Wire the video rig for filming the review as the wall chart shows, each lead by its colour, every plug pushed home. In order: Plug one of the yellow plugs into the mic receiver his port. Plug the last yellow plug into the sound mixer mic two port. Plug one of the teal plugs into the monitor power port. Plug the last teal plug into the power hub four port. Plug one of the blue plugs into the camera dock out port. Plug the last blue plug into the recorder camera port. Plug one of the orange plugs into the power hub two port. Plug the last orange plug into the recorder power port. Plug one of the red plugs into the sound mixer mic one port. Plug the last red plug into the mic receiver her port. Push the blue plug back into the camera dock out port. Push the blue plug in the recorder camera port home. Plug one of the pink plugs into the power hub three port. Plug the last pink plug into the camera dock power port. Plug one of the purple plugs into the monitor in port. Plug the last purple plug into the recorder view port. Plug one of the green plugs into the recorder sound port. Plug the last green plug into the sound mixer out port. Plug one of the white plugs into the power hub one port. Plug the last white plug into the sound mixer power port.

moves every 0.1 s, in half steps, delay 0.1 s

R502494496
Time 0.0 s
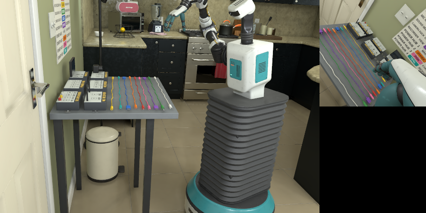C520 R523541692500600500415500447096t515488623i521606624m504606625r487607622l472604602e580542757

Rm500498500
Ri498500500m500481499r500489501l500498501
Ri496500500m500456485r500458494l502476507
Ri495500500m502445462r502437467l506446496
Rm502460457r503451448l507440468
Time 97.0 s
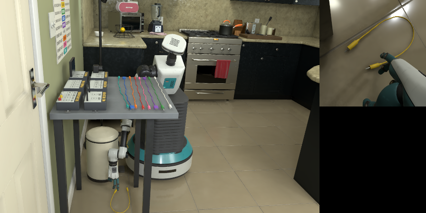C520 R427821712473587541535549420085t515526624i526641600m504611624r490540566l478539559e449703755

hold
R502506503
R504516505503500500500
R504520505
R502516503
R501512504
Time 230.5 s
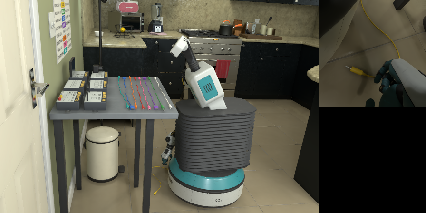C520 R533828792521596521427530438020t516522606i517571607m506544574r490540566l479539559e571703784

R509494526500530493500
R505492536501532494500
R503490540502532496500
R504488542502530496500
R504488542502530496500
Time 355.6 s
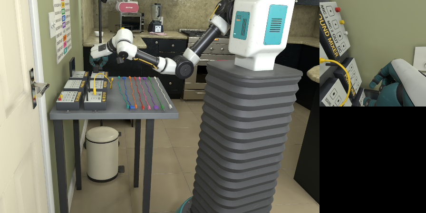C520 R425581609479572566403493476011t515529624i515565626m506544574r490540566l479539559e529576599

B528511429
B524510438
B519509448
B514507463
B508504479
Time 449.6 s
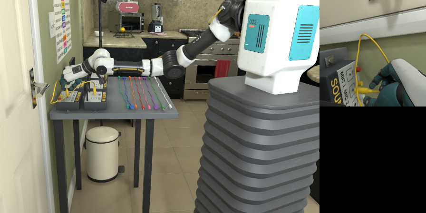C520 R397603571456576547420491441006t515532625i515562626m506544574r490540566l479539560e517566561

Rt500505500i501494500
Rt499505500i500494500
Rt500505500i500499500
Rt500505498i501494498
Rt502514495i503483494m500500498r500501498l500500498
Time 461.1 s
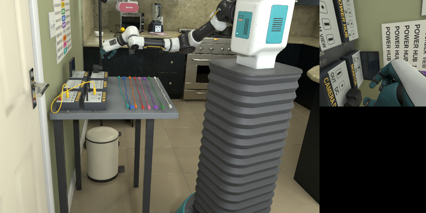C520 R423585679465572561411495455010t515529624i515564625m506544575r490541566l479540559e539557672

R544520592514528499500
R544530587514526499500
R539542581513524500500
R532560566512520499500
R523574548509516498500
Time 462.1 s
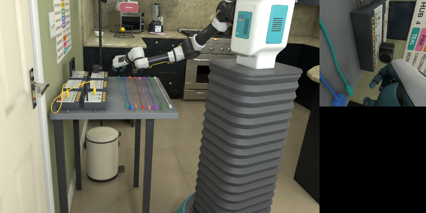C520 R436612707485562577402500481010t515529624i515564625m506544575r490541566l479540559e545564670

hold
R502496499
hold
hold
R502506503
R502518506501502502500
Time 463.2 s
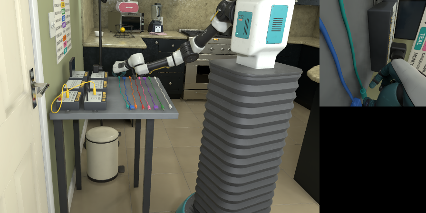C520 R436620708486561578402500482010t515529624i515564625m506544575r490541566l479540559e543568664

R496504498
R492502496
R489496496
R492488496
R498480497
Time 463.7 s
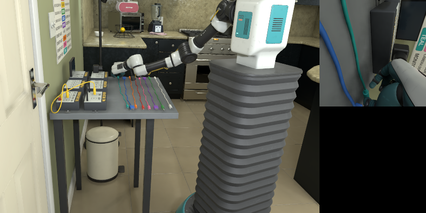C520 R434621707486561578402500482010t515529624i515564625m506544575r490541566l479540559e541569661

R506470501
R512468503
R512476503
hold
hold
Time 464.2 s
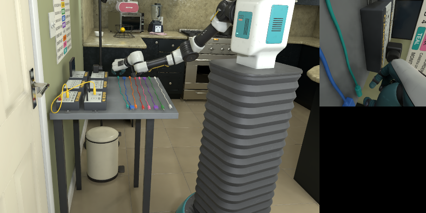C520 R435616708485561577402500482010t515529624i515564625m506544575r490541566l479540559e543567665

hold
hold
hold
R503506498
R503516498500502500500
R502520496
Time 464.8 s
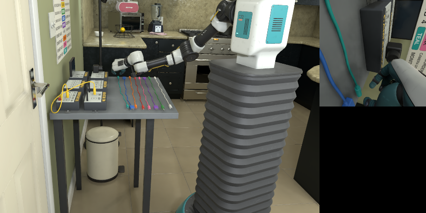C520 R435617708486561578402500482010t515529624i515564625m506544575r490541566l479540559e543568664

R499516496500502500500
R500512497
R500508497
R502506499
R500504497
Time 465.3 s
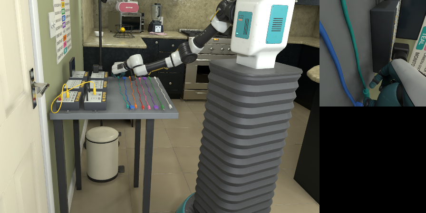C520 R435621708487562578401500483010t515529624i515564625m506544575r490541566l479540559e541569661

R500500497
hold
hold
Rt500504500i500496500
hold
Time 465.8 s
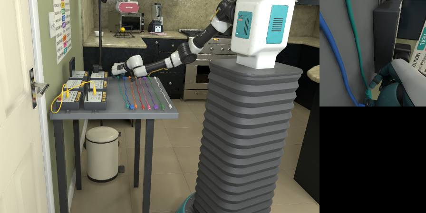C520 R435622707486561578401500483010t514529624i515564625m506544575r490541566l479540559e540569660

Rt501504500i501495500
Rt501504500i501494500
Ri501494500
Rt500504500i501493499
Rt500504500i501492499
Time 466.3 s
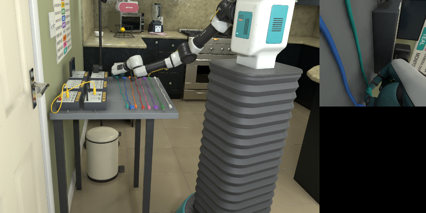C520 R434622707486561578401499483003t515534624i515560626m506544575r490541566l479540559e540569660

Rt500503499i501493498m500500499
Rt501508497i502489496m500500497r500500498l500500498
Rt502513495i503485494r500500497
Rm500500497l501500497
R504500499m500500497r500500497
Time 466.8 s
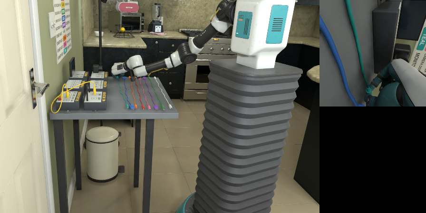C520 R434622707486561578401499483000t515536624i516558626m506544572r490541564l479540558e540569660

R504500499m500500497r500500497l501501498
R504498499m500500497l500500498
R504496499m500500497r500500497l500500498
R504490499
R503484500m500500497r500501497l500501498
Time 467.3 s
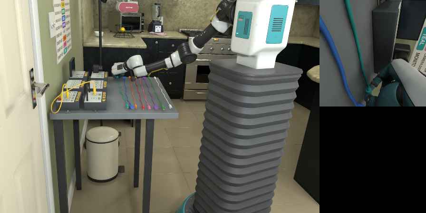C520 R435622707486561578401499483000t515536624i516558626m506544568r490540560l479540554e540569660

R502478499t501508498i501489497m500500497l500501498
R502478499t500505499i500493498
Rr499501499
Rt501506498r499501500l500500501
Rt501507498i501494498m500500501r500501501
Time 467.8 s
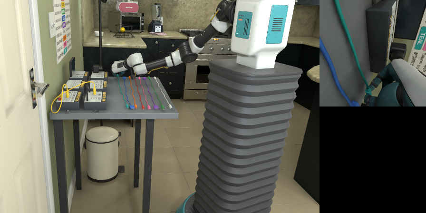C520 R435619708486562578401500483002t515534624i516557626m506544564r490541557l479541552e541568663

hold
R503492498t501508498i501493498r500500501
R503476498t501510497i501491497r500500499
R502452499m500500499l500501499
R500424500497502500500m500501498r500501498
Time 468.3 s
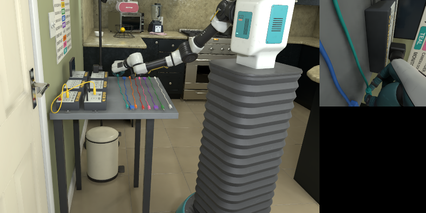C520 R435618708487562578401500483001t515535624i516558626m506544565r490542558l478541553e542568663

R500408497493504500500i502490497l500501499
R496404495485506504500t501510497i502489496
R495410494476510505500m500500499
R492428493468514507500
R493452490466516508500i501490497l501500499
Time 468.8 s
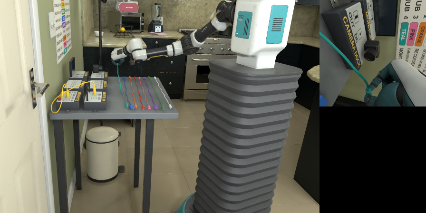C520 R434598707488568572401496487001t515535624i516557626m506545563r490543556l478542552e543557675

R491468492466516508500i501491497
R491472492464516509500t501509497
R491472492464516509500
R492474493466514508500
R494476495470512507500
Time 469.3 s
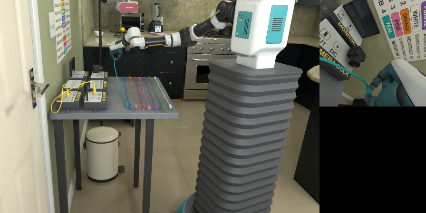C520 R431590704491586550401487503001t515535624i516557626m506545563r490543556l478542551e541548680

R496480495472512506500
R496482495476510505500
R499486496484508505500
R500488497492504503500
R503494498496502501500
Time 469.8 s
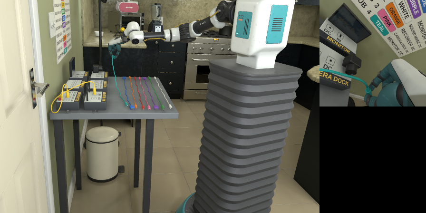C520 R429587703490594531402484516001t515535624i516557626m506545563r490543556l478542551e540543682

hold
R503496498500500500500
R503496498
B500499501
B499494507
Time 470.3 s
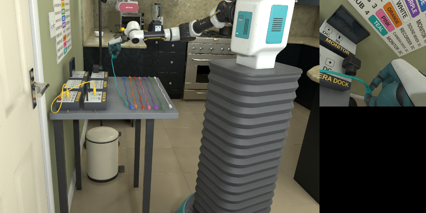C520 R429587703490595530403484517001t515535624i516557626m506545563r490543556l478542551e540543682

B498486516
B497478526
B496471534
B495465540
B495462544
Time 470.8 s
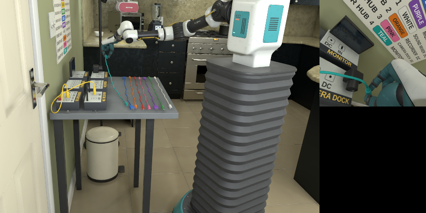C520 R417587698487595529402484509001t515535624i516557626m506545563r490543556l478542551e530543685

B495461546
B495462544
B495464541
B495469536
B496477528
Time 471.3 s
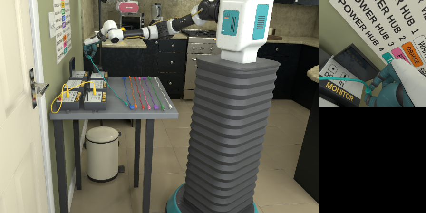C520 R393587685483595526401484493001t515535624i516557626m506545563r490543556l478542551e507543691

B498484520
B499492510
hold
hold
hold
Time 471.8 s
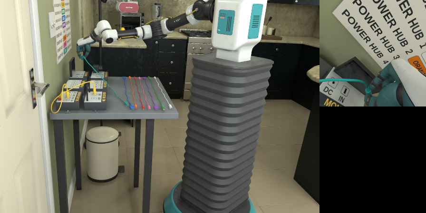C520 R387587680482595526402484488001t515535624i516557626m506545563r490543556l478542551e498542692

hold
hold
hold
hold
hold
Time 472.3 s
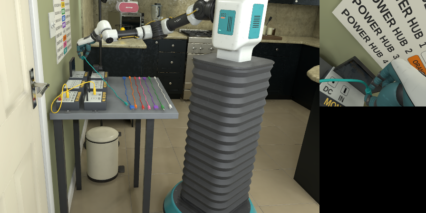C520 R387587680482595525402484488001t515535624i516557626m506545563r490543556l478542551e498543692

hold
hold
R503496498493504500500
R499496496484506499500
R498496494476510498500
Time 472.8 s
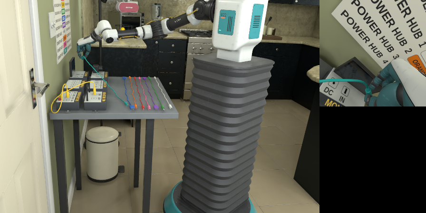C520 R387587680482596523402484490001t515535624i516557626m506545563r490543556l478542551e498542692

R497494492472512499500
R496494491467514500500
R496494491464514499500
R497496490462516499500
R497496490462516499500
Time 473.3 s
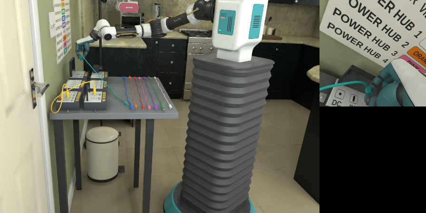C520 R385587677484599499401484505001t515535624i516557626m506545563r490543556l478542551e497541692

R498496491463516498500
R496496491464514499500
R496496491464516499500
R497498490462516499500
R499498488462516499500
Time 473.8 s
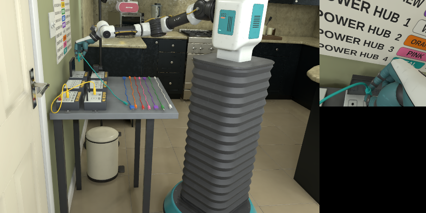C520 R383587674483594470403490523001t515535624i516557626m506545563r490543556l478542551e496540692

R498500491463516498500
R498508491464516499500
R499520488466514498500
R501546492474510499500
R502564493484506499500
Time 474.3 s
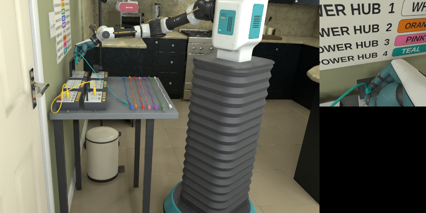C520 R381590671479581445407501536001t515535624i516557626m506545563r490543556l478542551e496541691

R504568495
R504552495t502512496i502489496
R505524496t502514495i502487495
R506506498t502512496i502489496
Rt501510497i501491497
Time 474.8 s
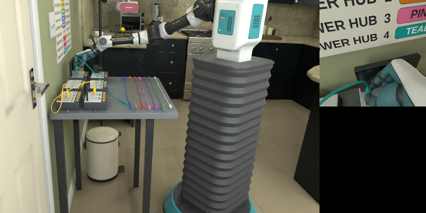C520 R381603670478578441407503538001t516536624i516557626m506545563r490543556l478542551e495549682

hold
hold
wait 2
R508494497
hold
hold
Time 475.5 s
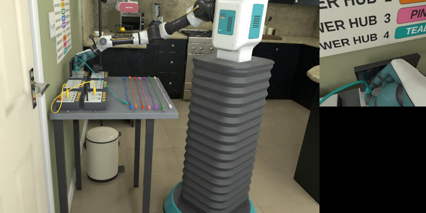C520 R381603670478578442407503538001t516535624i516557626m506545563r490543556l478542551e495549682

hold
R506500498498500501500
R506504498
R506508498500500503500
R507506500
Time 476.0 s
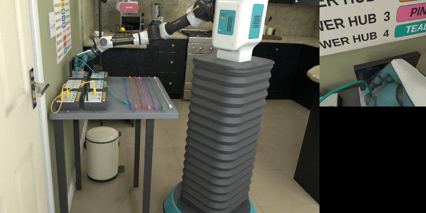C520 R381604670478578441407502538001t516535624i516557626m506545563r490543556l478542551e495549682

R507506500
R507504500
R506504498
R505502496
R508502497
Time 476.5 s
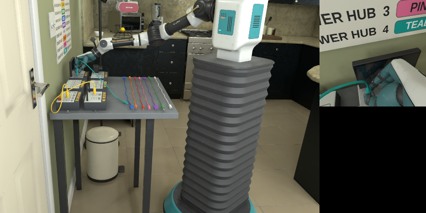C520 R381606670477578441407501538001t516535624i516557626m506545563r490543556l478542551e495550681

R508504497
R509506498t501511497i502490497
R508508497t501513496i502488496
Rt501514495i502486495
Rt501516494i502483494
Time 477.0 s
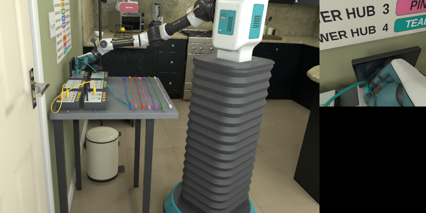C520 R382607671477577441407501538000t516536624i516558626m506545563r490543556l478542551e495551680

R505502496t501518493i503482493
R504500495t502519493i504480492
hold
Rt501519493
Ri499479491
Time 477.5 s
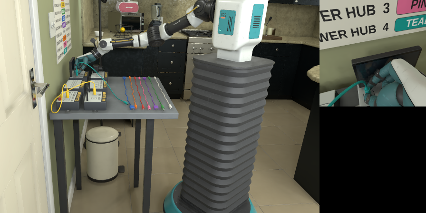C520 R382608670477578441407501538000t517537624i521557626m506545563r490543556l478542551e494551680

hold
hold
Rt502519493
hold
Rt504519493
hold
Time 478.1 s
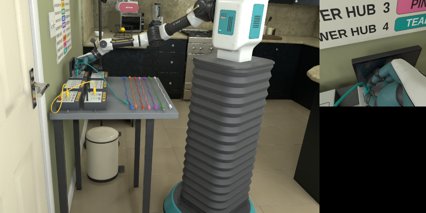C520 R382608670478578441407502538000t516537624i522557626m506545563r490543556l478542551e494551680

hold
hold
hold
Rt502511496i497486494
Rt500501500i499499500
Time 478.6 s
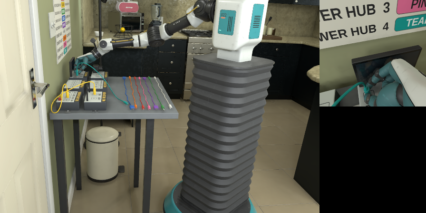C520 R382608670478578441407502538000t517537624i522557626m506545563r490543556l478542551e494551680

Rt500498500i501502500
Rt500496500i502504500
hold
Ri501503500
Ri497503500m500499505r500499502l500498504
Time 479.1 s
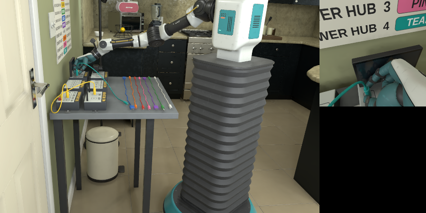C520 R381608670477578441407502538006t516532624i523561626m506545563r490543556l478542551e494551679

Rt499499500i495502499m500499506r500498506l500499503
Ri494501499m500500506r500499505l501498506
Rm500500506l500499503
R506490498i498500500m500499505r500500502l500500503
R505482496r500500502l500500502
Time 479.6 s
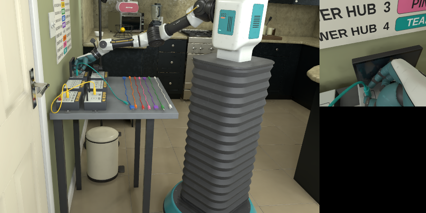C520 R381608670477578441407502538008t516531624i516563625m506544571r490542562l478540556e494551680

R505474494i499499500m500500502
R506470491r500500502l500500501
R504474492l500500501
hold
R505492496r500499501
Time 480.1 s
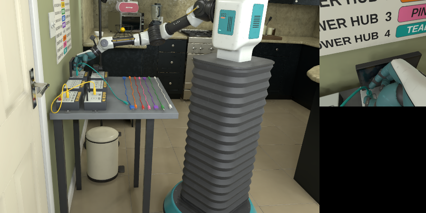C520 R381603669477578441407501538007t515531624i515563625m506544574r490541565l478540559e496550683

Rl501499501
Rr500499501
Rt499503500i500495500
R505496496
R504496495t500503500i501494500
Rt500503500i501494500
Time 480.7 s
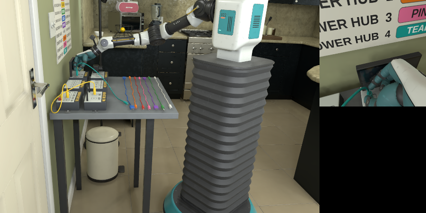C520 R381603669477578441407501538003t515533624i516559626m506544574r490540566l479539560e496550683

R504496495t500503501i501494500
Rt500503501i500498500
Rt501505498i501493497m500500499r500500499l500500499
Rt501512495i502486494m500500497r500500497l500500498
Rt502519492i504480491l501500497
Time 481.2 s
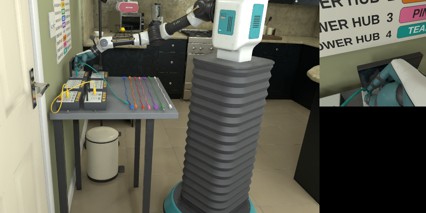C520 R381603669477578441407501538000t515536625i516555626m506544574r490540566l479539560e495550682

Rt502518494i503481493m500500497r500500497
Rt501510497i502489496m500500497r500500497l501501497
Rm500500497r500500497
Ri500489496m500500497r500500497l500500498
Rm500500497r500500497l500500498
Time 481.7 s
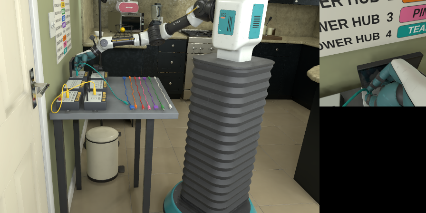C520 R381603669477578441407501538000t515536624i517553626m506544569r490540561l479540555e495550682

R506498501i502488496m500500497l500500498
R505502504t502513496i503486495m500500497r500501498l500501498
R505506506t502516495i503483493m500500497
R506510505500498500500t502519494i502481492m500501498r499501499l500501499
R508510504t501521492i502479490r499501499l500501499
